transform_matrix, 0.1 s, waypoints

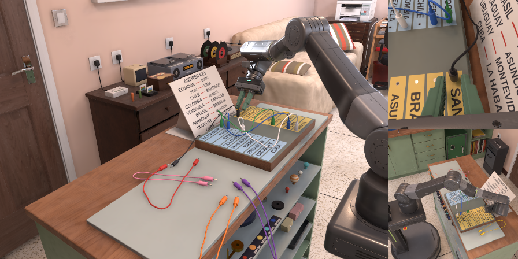R 638 -280 82, 1 71 -70, 100 -2 -1, 19. Base. Camera 37 799 562, 56 -71 -43, -80 -60 -4
matrix: 0.023 1.000 0.010 0.638 0.699 -0.024 0.715 -0.280 0.715 -0.009 -0.699 0.082; gripper: 0.019
base: 0.000 0.000 0.000

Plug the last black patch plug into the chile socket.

matrix: 0.274 0.953 0.127 0.636 0.691 -0.287 0.664 -0.294 0.669 -0.094 -0.737 0.152; gripper: 0.022
